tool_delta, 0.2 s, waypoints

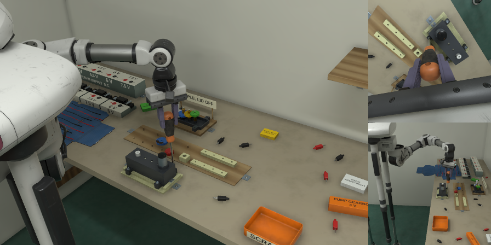R -89 688 1062, 0 100 -1, -91 -1 -41, 31. Camera 892, -3 55 84, 100 6 0

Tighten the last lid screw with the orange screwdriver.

R501497505501500562491
